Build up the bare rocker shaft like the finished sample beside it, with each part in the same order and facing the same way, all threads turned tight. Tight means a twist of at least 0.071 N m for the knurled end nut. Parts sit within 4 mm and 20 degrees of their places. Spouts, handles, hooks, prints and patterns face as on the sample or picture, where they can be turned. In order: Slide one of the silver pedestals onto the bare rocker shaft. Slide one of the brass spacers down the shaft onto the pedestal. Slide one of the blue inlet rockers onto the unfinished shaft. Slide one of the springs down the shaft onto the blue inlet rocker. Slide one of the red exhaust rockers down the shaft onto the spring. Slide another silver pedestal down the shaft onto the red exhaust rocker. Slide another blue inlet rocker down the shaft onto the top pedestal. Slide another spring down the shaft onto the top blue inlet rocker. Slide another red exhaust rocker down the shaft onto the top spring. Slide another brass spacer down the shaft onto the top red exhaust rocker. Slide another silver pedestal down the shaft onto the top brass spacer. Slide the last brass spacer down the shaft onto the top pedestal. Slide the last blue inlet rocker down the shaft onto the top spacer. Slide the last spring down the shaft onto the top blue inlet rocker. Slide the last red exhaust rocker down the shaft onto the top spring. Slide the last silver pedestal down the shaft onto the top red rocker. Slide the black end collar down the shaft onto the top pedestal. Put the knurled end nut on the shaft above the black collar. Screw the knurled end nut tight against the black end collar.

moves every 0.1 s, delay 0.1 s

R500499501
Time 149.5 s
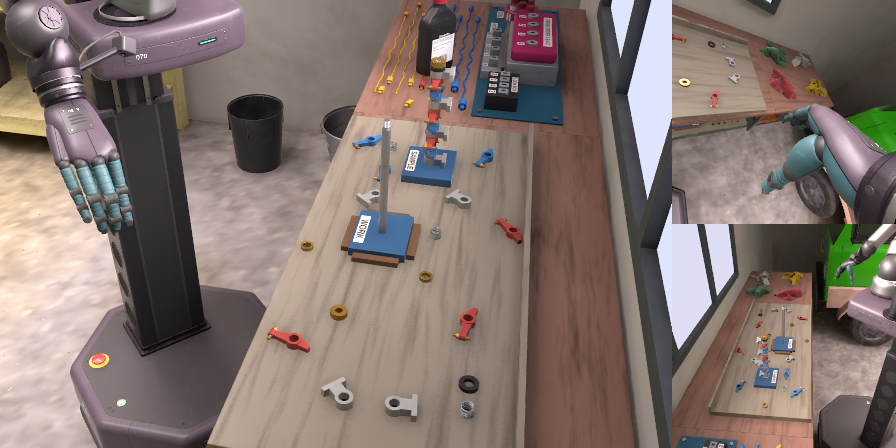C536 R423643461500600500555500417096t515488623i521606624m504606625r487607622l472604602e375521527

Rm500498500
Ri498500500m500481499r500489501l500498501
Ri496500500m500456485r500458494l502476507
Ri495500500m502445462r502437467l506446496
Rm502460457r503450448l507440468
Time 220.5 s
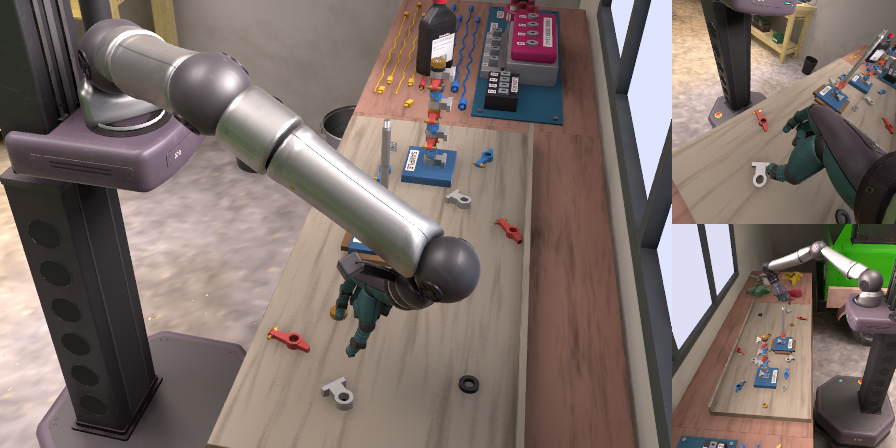C536 R504685438464593491475499597037t515511624i515583625m507543574r490540566l479539559e463601456

R498530476500477500500
R499528481499481500500
R499524487499486500500
R499515493
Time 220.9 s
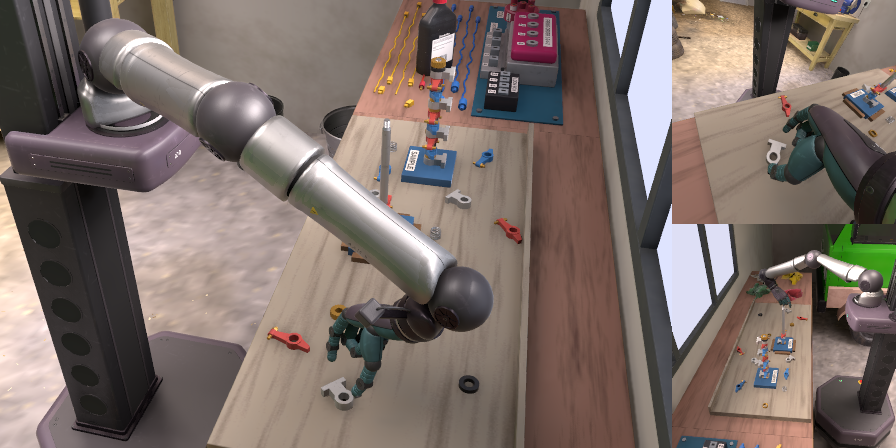C536 R504695430467593482451499587037t515511624i515583625m507543574r490540566l479539559e469612458

hold
hold
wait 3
R499499502
hold
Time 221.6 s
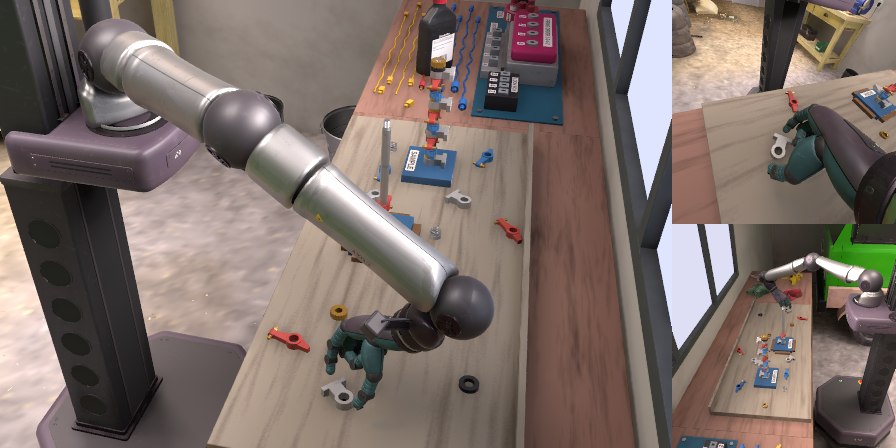C536 R504698428468593480447500585037t515511624i515583625m507543574r490540566l479539559e471615459

R499499502
hold
hold
R497504505
R496509508
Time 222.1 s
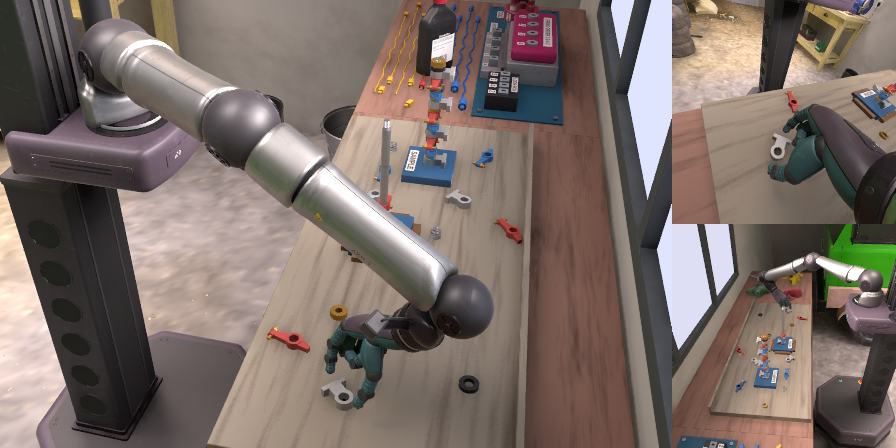C536 R504698429468593480447500585037t515511624i515583625m507543574r490540566l479539559e471615459

R496514508
R498515504t500506500i500495500
R498513502
R499509501i500495500
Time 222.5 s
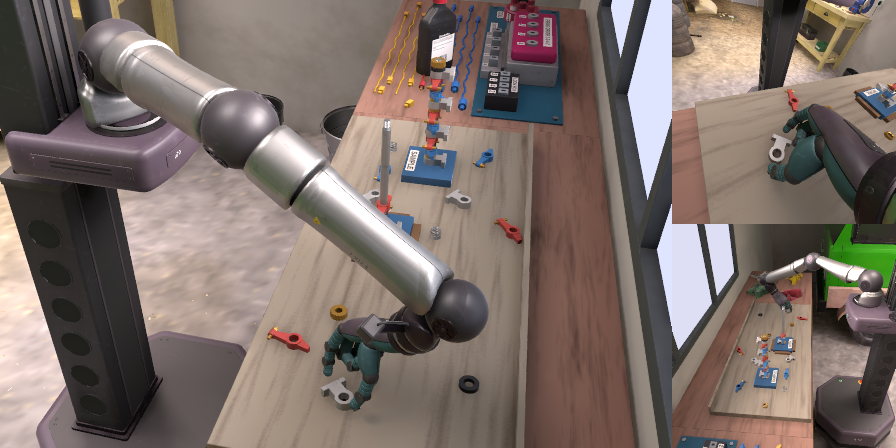C536 R503702431468593480447500585036t515512624i515582625m507543574r490540566l479539559e470616459

hold
Rt500507499i500493499m500500499r500500499l500501499
Rt500502500i500497500m499500500r500500501l500501500
Rt500506499i500493499m500500499r500500499l500500499
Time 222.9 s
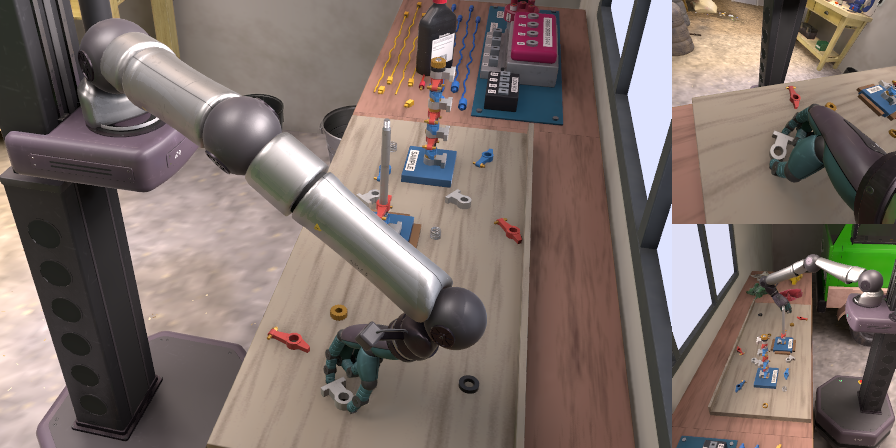C536 R503705431468593480447500585027t515518624i515576625m507543574r490540565l478539559e471617459

Rt501513498i502486498m500500497r500500497l501500497
Rt501516498i502484497
Rt501517497i502483496m500500497r500500497
Rt501517497m500500497r500500497l501501498
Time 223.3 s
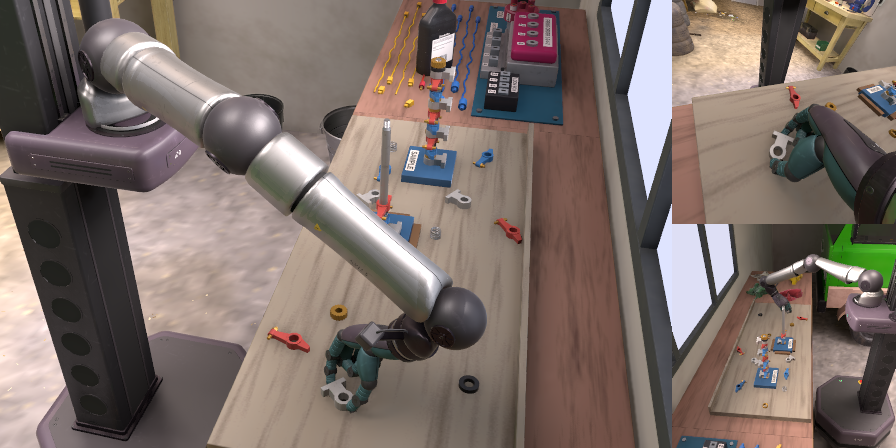C536 R503705431468593480447500585025t515519624i516574625m506543571r490540563l479539556e471617459

Rm500500497l500501498
Rt501517497i502483497m500500497r500500497l500500498
Rm500500497r500501497l500500498
hold
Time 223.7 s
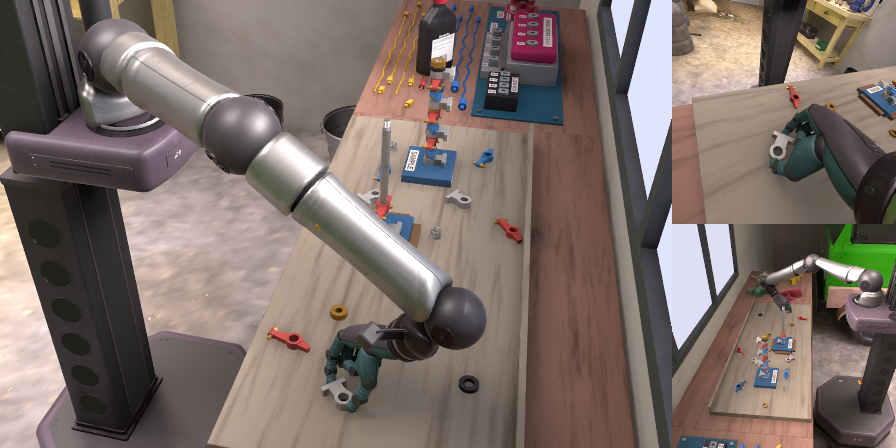C536 R503705431468593480447500585025t515519624i515574625m506543567r490540559l479540554e471617459

Rm500500497r500501498l500501498
R499495501
R499488502500501500500
R499477504500504500500m500501499r500501499l500501499
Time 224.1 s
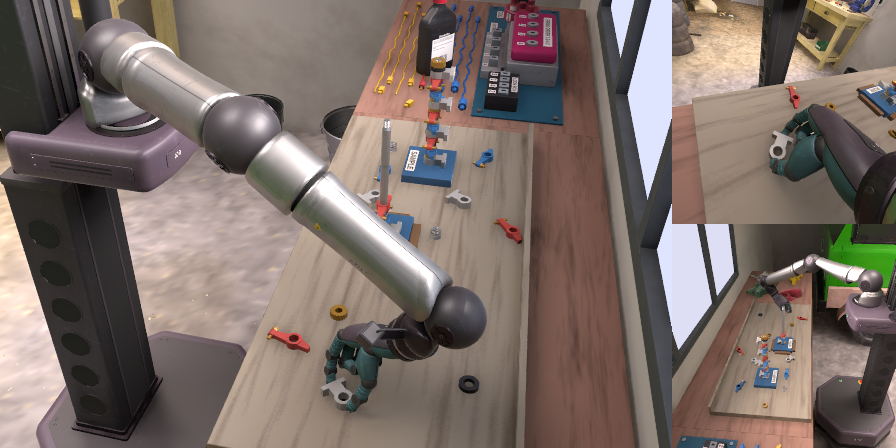C536 R503704431468593480447500585025t515519624i516574625m506543564r490541557l478541551e471617459

R499467509500509500500
R499460513500515500500
R500458518500520500500m500501500r499502499
R500460520500522500500
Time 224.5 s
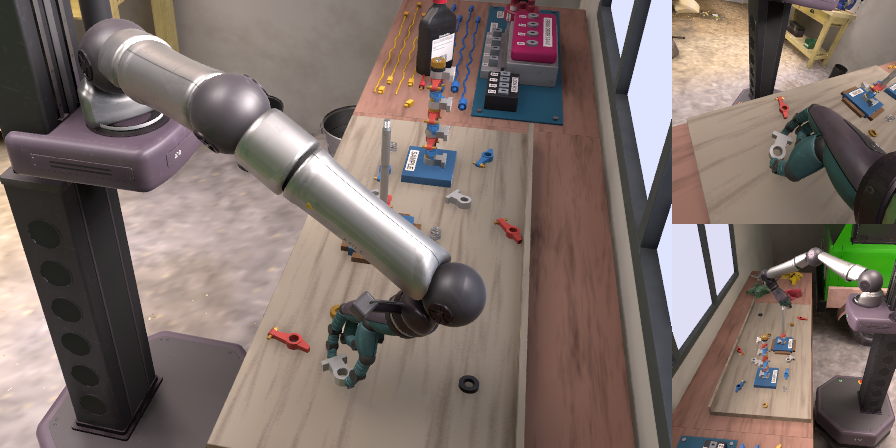C536 R503693434466593484458500591025t515519624i516574625m506544563r490542556l478542551e468609458

R500463521501523500500e478472493
R500466522501524500500e475473493
R500468522501524500500
R500469522500524500500
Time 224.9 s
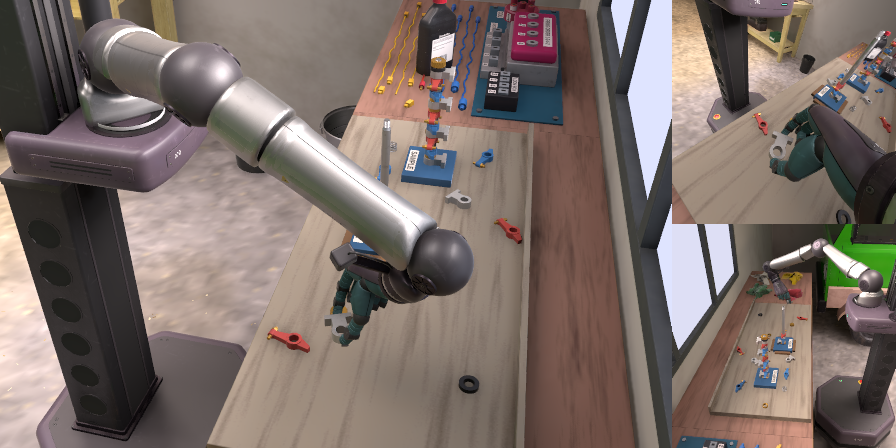C536 R503680442463593495485500599026t515519624i516574625m506545563r490543556l478542551e460598455

R500470522500524500500
R501470523500524500500
R502470523501524500500
R505468525501523500500
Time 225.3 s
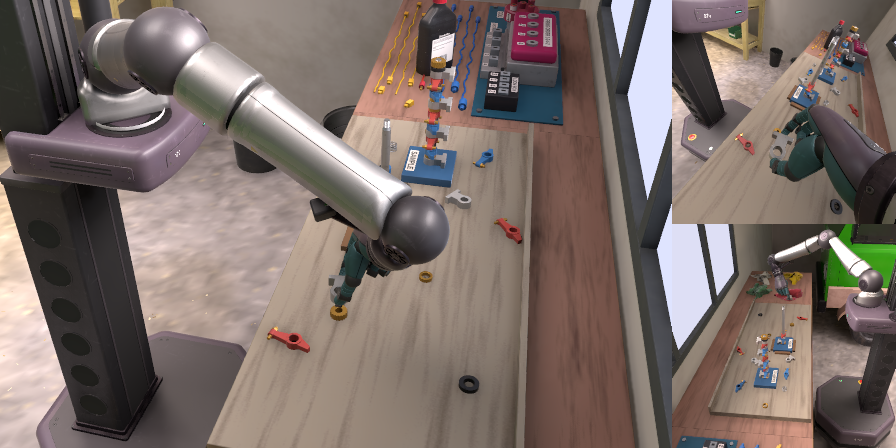C536 R503670450463593505514500599026t515519624i516574625m506545563r490543556l478542551e452587454

R508467527500523500500
R511465530500524500500
R513465531500524500500
R514464532500524499500
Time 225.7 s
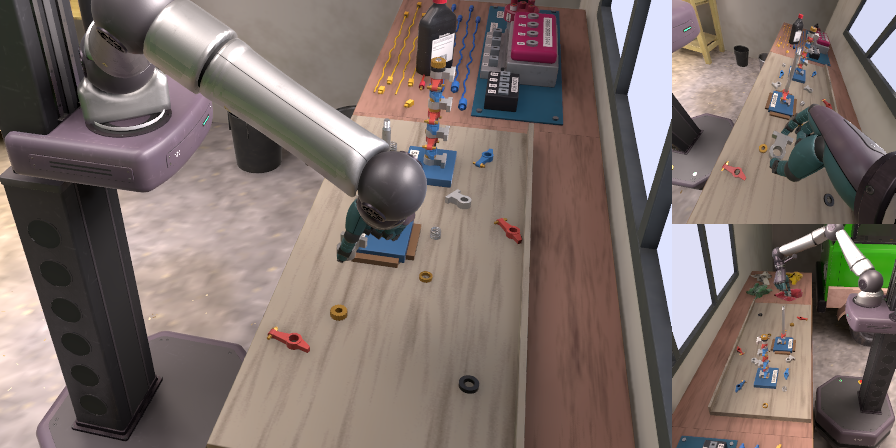C536 R507658460466593516542500591026t515519624i516574625m506545563r490543556l478542551e444575457

R514465533500523499500
R513466534500524500500
R512467534501524500500
R512469534500524500500
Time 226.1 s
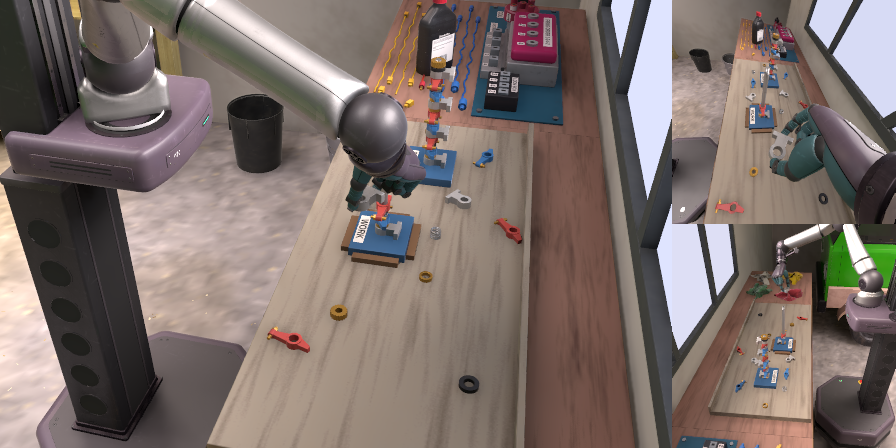C536 R512646472472593525566500575026t515519624i516574625m506545563r490543556l478542551e438563464

R511472534500523499500
R510475535500523500500
R509478536500523500500
R509482537500524500500
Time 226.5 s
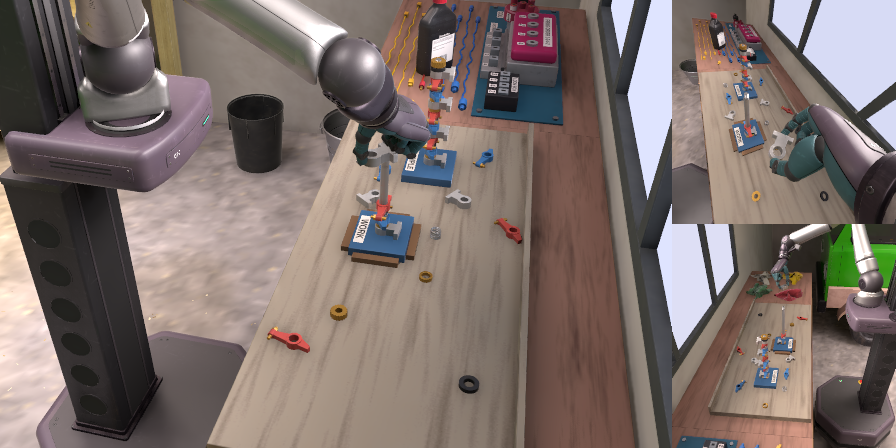C536 R516636484480593532585500553026t515519624i516574625m506545563r490543556l478542551e431551475

R509486538500524499500
R508491539500524499500
R507496540500523500500
R505501541500523500500
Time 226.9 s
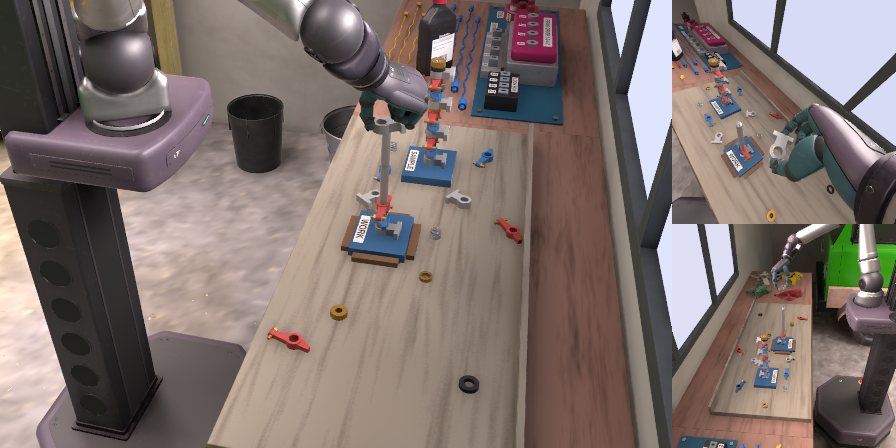C536 R520632498490593536597500526026t515519624i516574625m506545563r490543556l478542551e426542489

R504506543500523500500
R503511543500523499500
R502516542500523500500
R501517537500520500500
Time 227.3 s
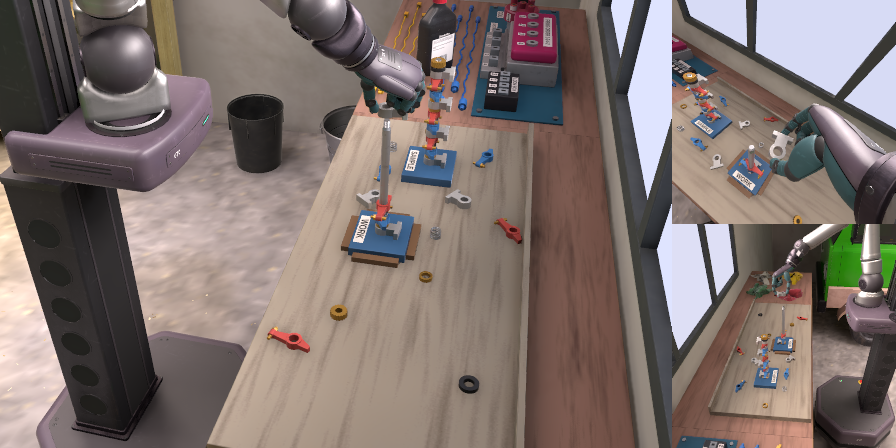C536 R522635513501593537600500498026t515519624i516574625m506545563r490543556l478542551e424537502

R501516530500516500500
R500512519500510499500
R499506509500505499500
hold
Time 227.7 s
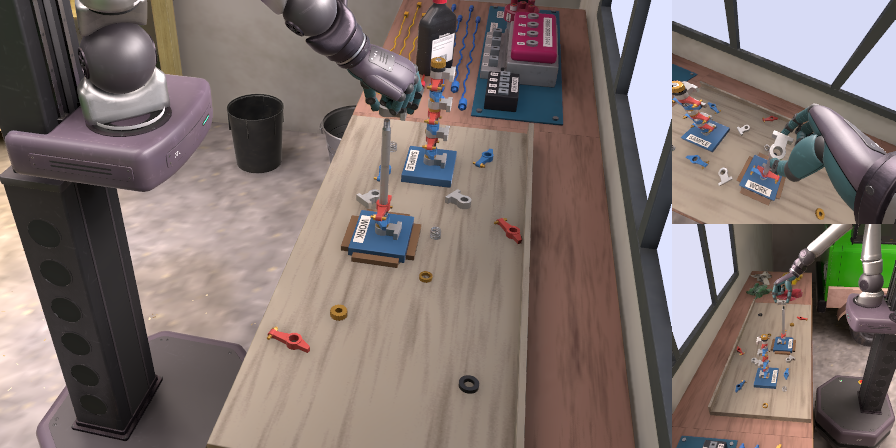C536 R523640523508593537598500480026t515519624i516574625m506545563r490543556l478542551e425535508

Rt502518496
R499499500
hold
hold
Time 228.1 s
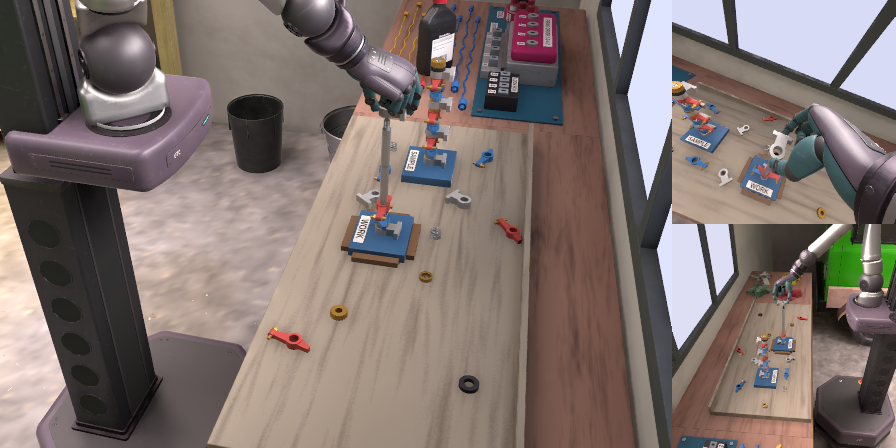C536 R523640523508593537598500479025t516519624i516574625m506545563r490543556l478542551e425535508

hold
R499500499
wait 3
R499504499
R499508499
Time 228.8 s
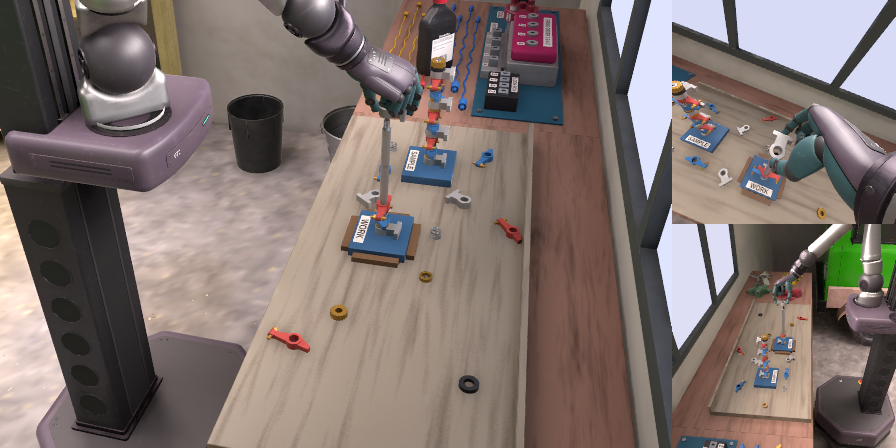C536 R523641523508593537598500479025t516519624i516574625m506545563r490543556l478542551e425535508

R499512499
R499514499
R499516499
R499519500
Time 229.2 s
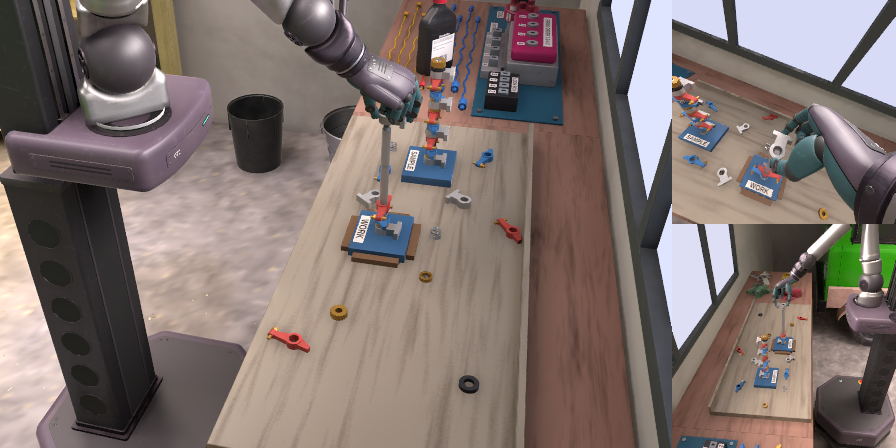C536 R523644523508593537598500479025t516519624i516574625m506545563r490543556l478542551e428537503

R499522500
R499527500
R499535500
R499543500
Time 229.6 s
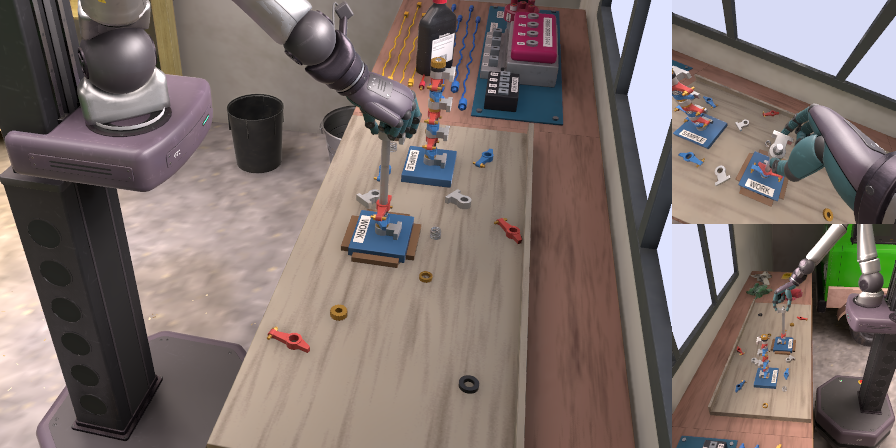C536 R523652523508593537598500479025t516519624i516574625m506545563r490543556l478542551e433541493

R499549500
R499550500
R499547500
R499541500
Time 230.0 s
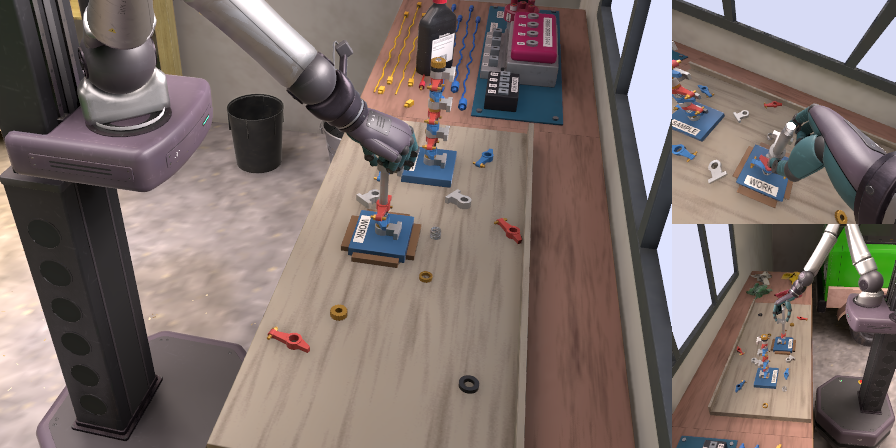C536 R523671523508593537598500479025t516519624i516574625m506545563r490543556l478542551e445561470

R499532500
R499524500
R499515501
R499509501
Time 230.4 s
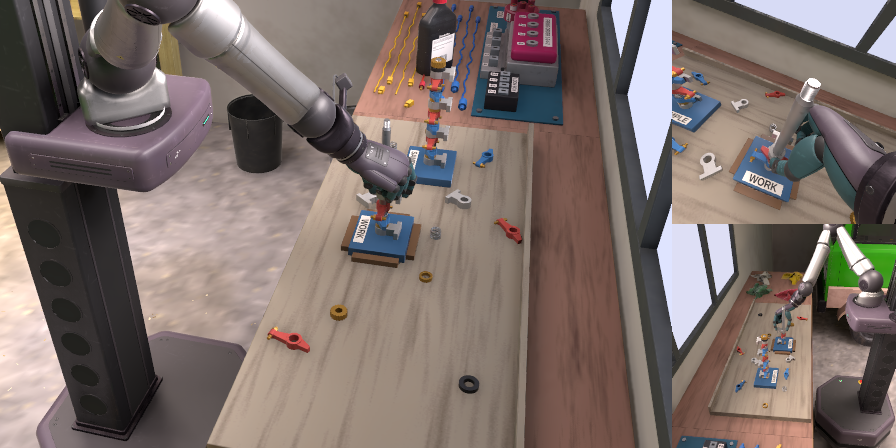C536 R523682523508593537598500479025t516519624i516574625m506545563r490543556l478542551e450570463

hold
R499501500
hold
hold
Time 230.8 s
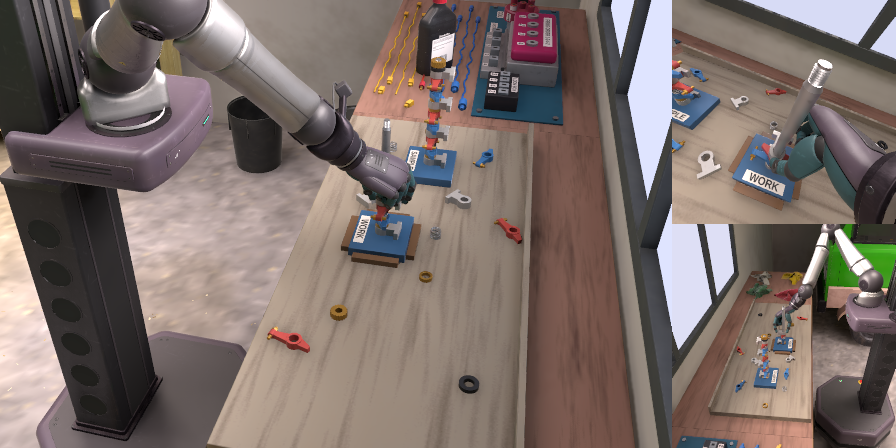C536 R523684523508593537598500479025t516519624i516574625m506545563r490543556l478542551e451573462

Rt500509499i500491499
Rt499500500i500499500
R499500500t500498500i500502500
Rt500496500i501504500
Rt500494500i500506500m500499503r500499502l500499501
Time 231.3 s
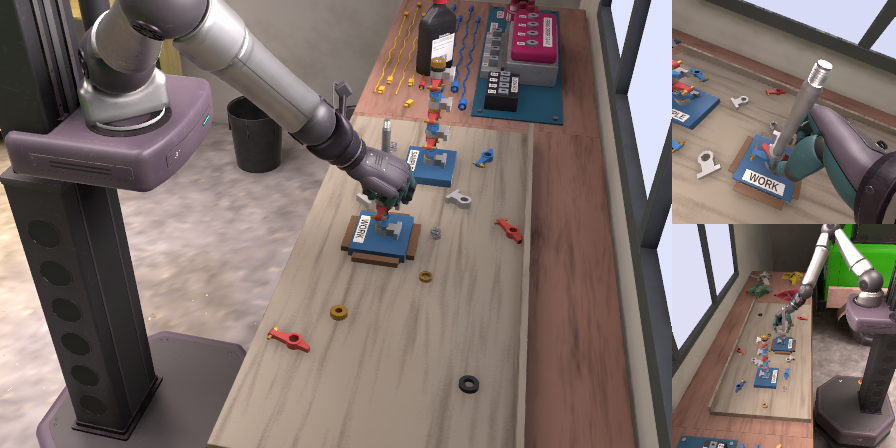C536 R523684523508593537598500479029t516517624i515576626m506545563r490543556l478542551e451573462

Ri500505500m500499507r501496503l501497503
Rm500498507r500499505l500499504
Rm500500506r500499504l501499503
Rm500500504r500501505l501500506
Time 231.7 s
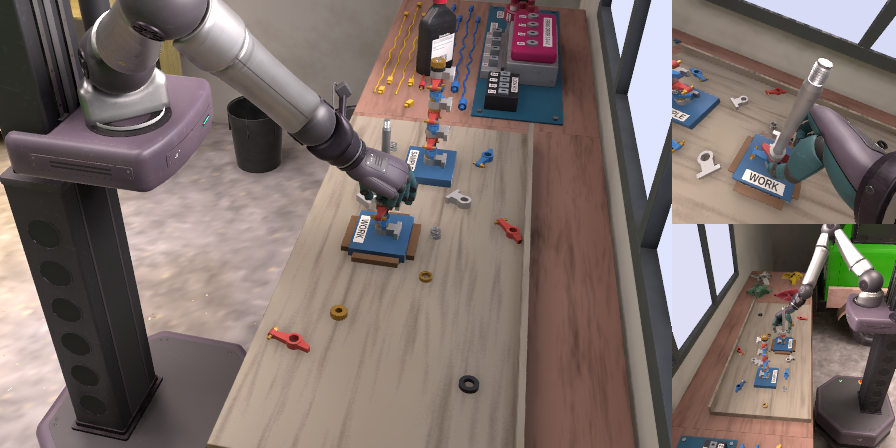C536 R523684523508593537598500479036t515512624i515582626m506543570r490541560l478540554e451573462

Rm500500503r500499505
R499494499m500500502l500500504
R499487498r500500502
R500477493r500500501
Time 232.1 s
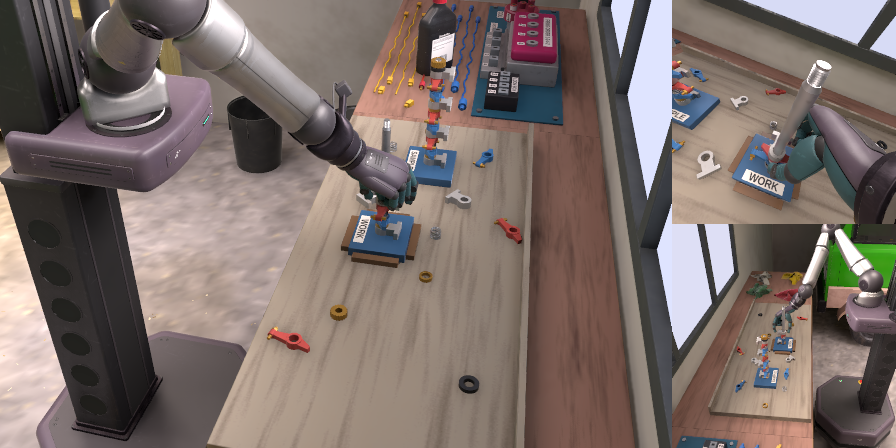C536 R523683522508593537598500479036t515511624i515582626m506543574r490540565l479539559e451573462

R501468486
R506463480500502500500
R514462477500505500500
R527464483500508500500t500505500i500495500
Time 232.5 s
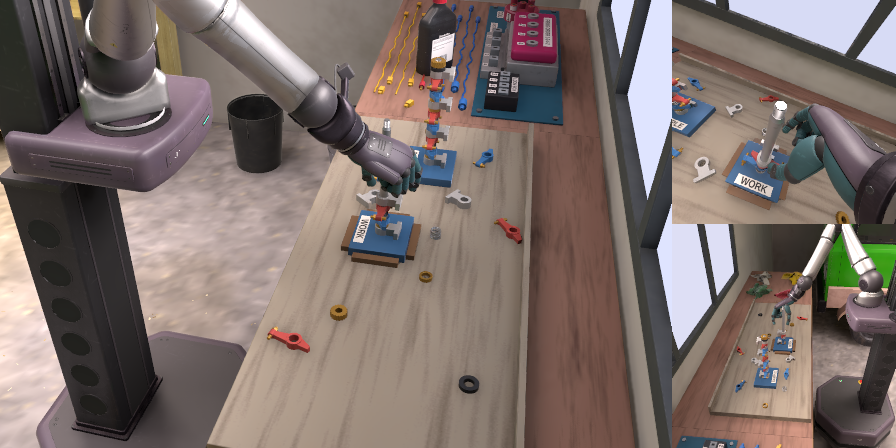C536 R525672517509593537597500478036t515511624i515582626m506544574r490540566l478539560e444562468

R540466494500510501500
R547470508500512500500i500495500
R547475522500513500500t500504500i500495500e530478571
R539482533500514499500e528486565
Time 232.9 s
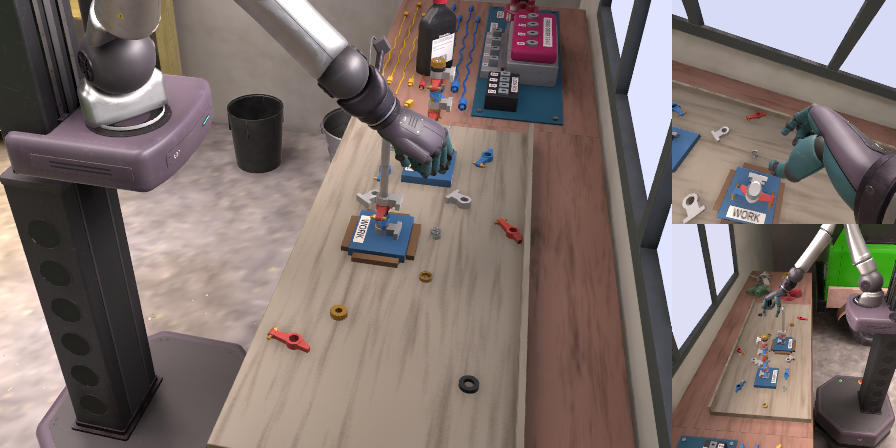C536 R539661516512593535594501466029t516516624i515576626m506544574r490540566l478539560e447549487

R527490542500513499500t500504500e523493554
R512498550499512499500i500496499e519498539
R497508556499510500500t499501500i499500500e518503525
R485515560500509500500t499501500
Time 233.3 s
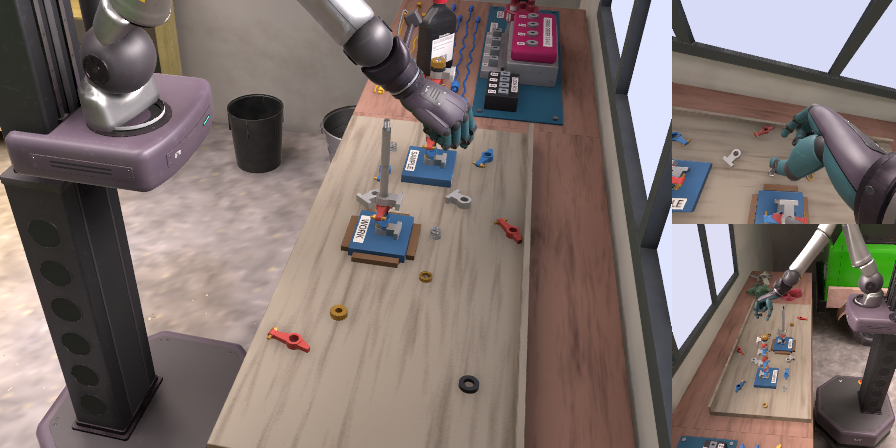C536 R548658531518593533587500451023t516520624i515572625m506544574r490540566l478539560e456546507

R477521560500508500500i500501500
R473524558500508500500
R470527556500508500500
R469530554500509500500
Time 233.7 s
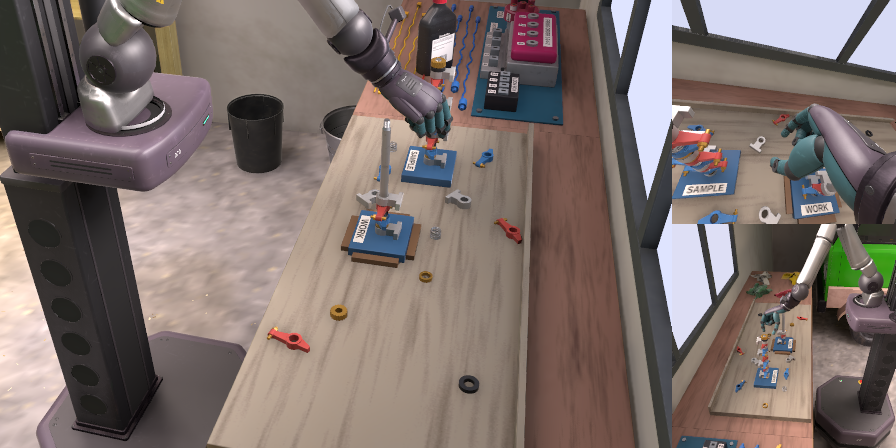C536 R541666552521593531582500443023t515520624i515573625m506544574r490540566l478539560e463548514

R470533552500511500500
R471537549500513500500
R473541547500514500500
R476543542500515500500
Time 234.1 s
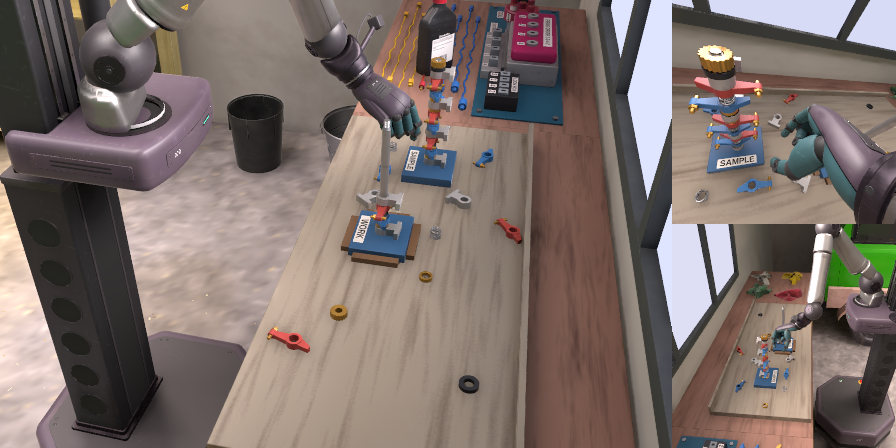C536 R530678570526593527573500432023t515520624i515573625m506544574r490540566l478539560e475557526

R480543535500514500500
R486539526500512500500
R491532516500508500500
R495523508
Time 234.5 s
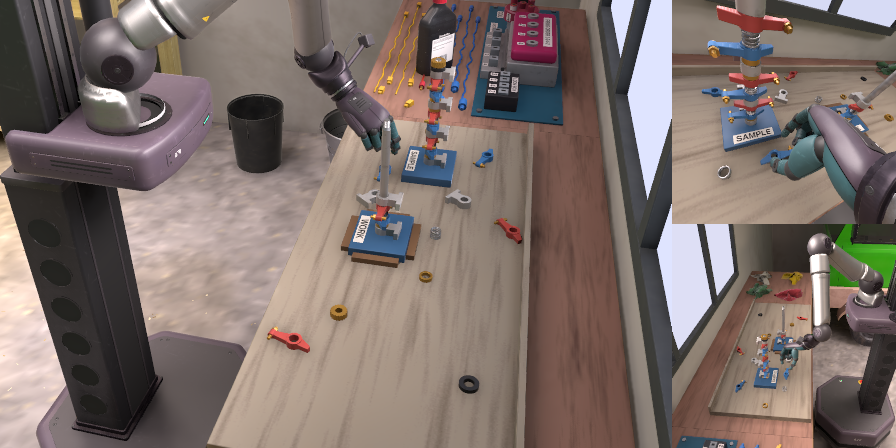C536 R524693582530593523561500421023t515520624i515573625m506544574r490540566l478539560e486572541

R497513503
hold
hold
hold
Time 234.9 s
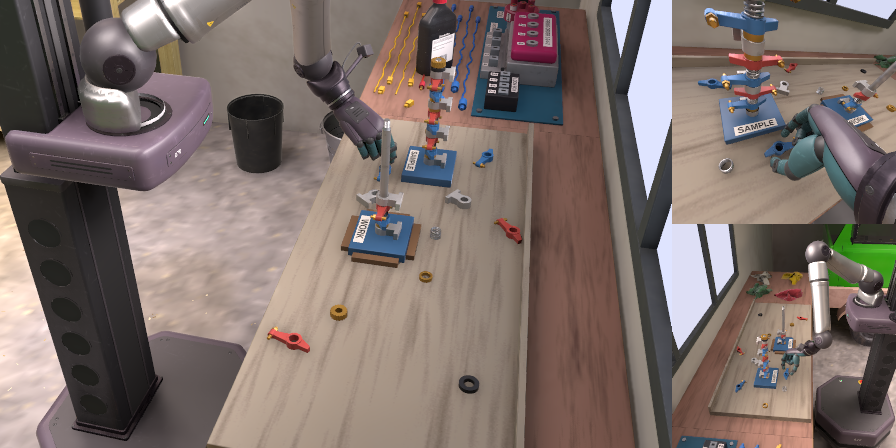C536 R523698584530593522559500419023t515520624i515573625m506544574r490540566l478539560e488578545

R501504495500502500500
R503509491500503500500
R503514491
R502516495t500505500i500496500
R500513498
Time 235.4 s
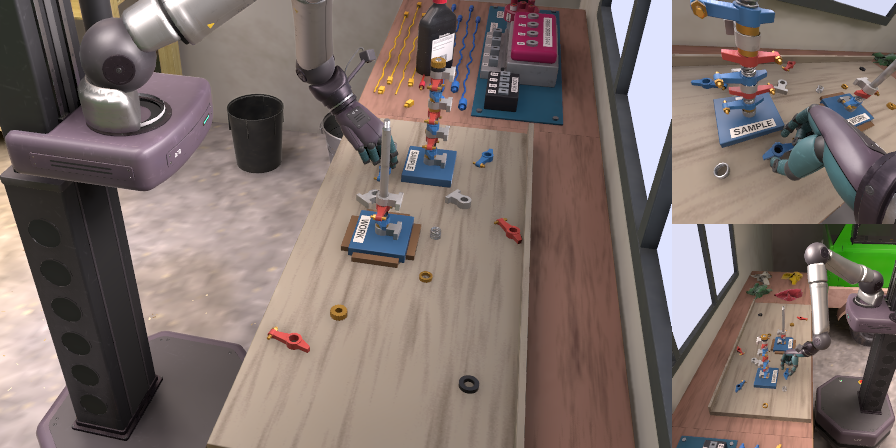C536 R525701582530593521557500418023t515520624i515573625m506544574r490540566l478539560e489580545

R499508500t500505500i500496500
Rt500501500
R499501500t500504499i500495499l501500499
Rt500502500i500497500l501500500
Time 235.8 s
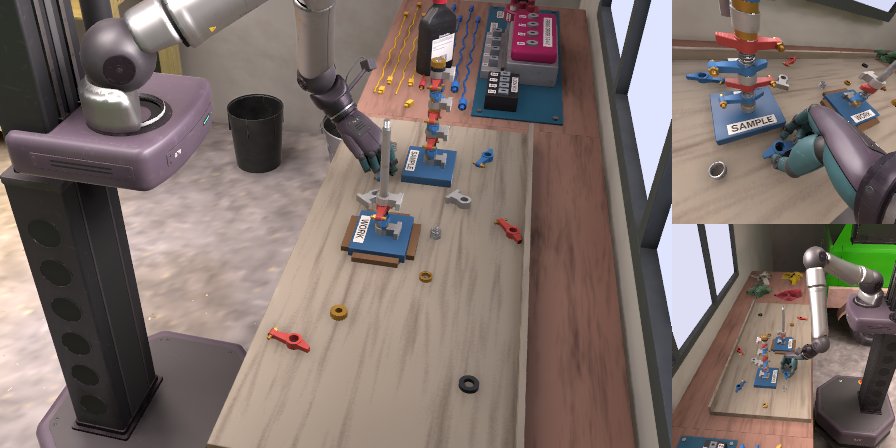C536 R525705581530593521557500418016t515526624i515569625m506544574r490540566l478539560e491583546

Rt500504499i500497499l500500499
R499499499t501509498i501492498m500500497r500500497l500500498
Rt501515496i502486496
Ri502486496m500500497r500500497l501500497
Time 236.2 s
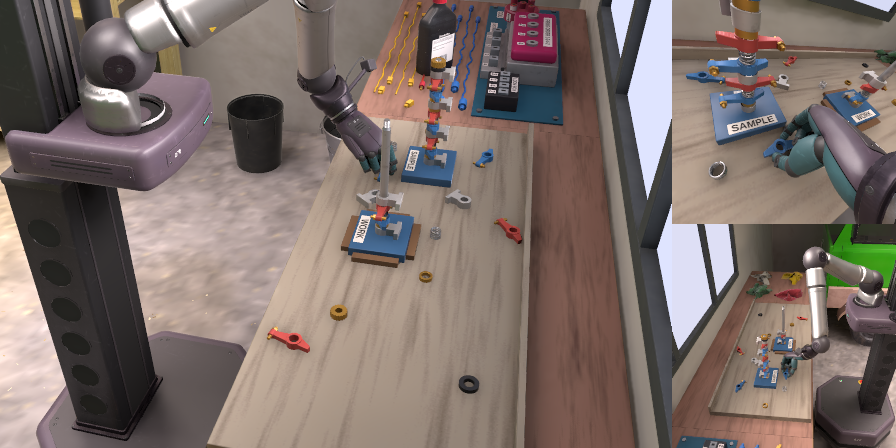C536 R525705581530593521557500418011t515529624i516565625m506544573r490540565l479539559e491583547

Rt501515496i502486496m500500497r500500497
Rm500500497l501501498
Rm500500497r500500497l500500498
Rm500500497l500500498
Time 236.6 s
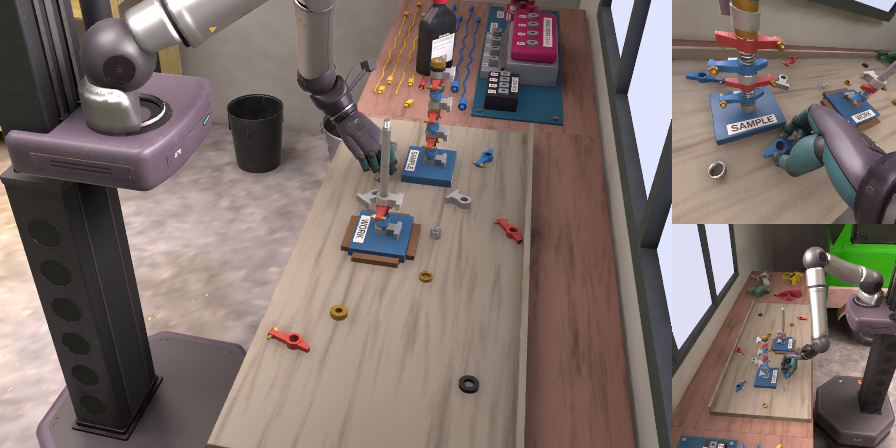C536 R525705581530593521557500418009t515530624i516564625m507544569r490540561l479540556e491583546

Rm500500497r500501497l500500498
hold
R499495500m500500497r500501498l500501498
R499488500501499500500
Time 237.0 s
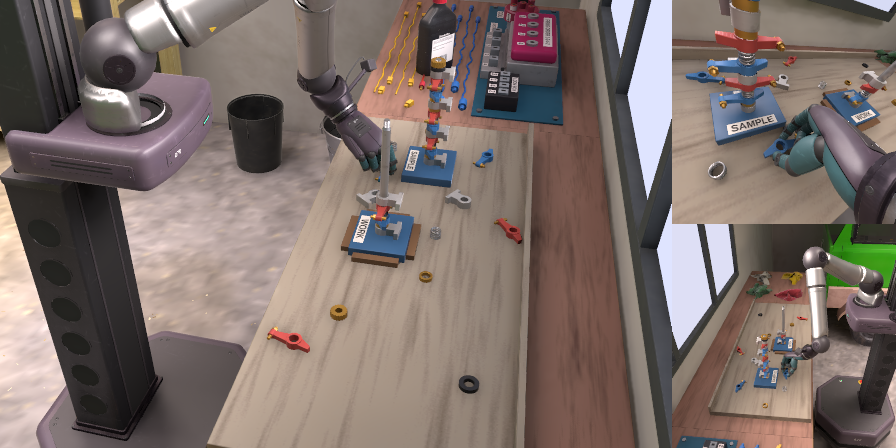C536 R525705581530593521557500418009t515530624i516564625m507544565r490541558l479540553e491583546

R499477499501496500500t502515496m500501498r499501498
R499465499500491500500
R500458499500485499500r500501499l500501499
R500455499500480499500
